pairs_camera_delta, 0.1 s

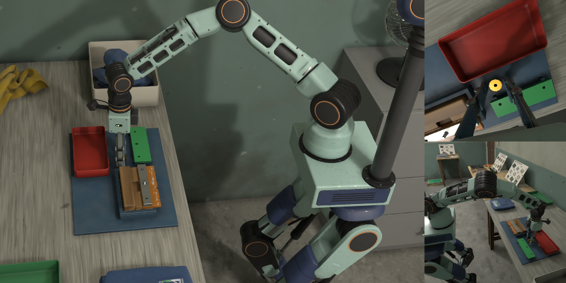R -272 39 1984, -7 75 65, -4 -66 75, 43. Base. Camera 1365, 8 -76 -65

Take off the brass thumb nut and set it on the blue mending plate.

position x=+0 y=+0 z=+0 rotation rx=-0.1 ry=-0.1 rz=+0.0 grip=+1 | base forward=+0 left=+0 turn_left=+0.0
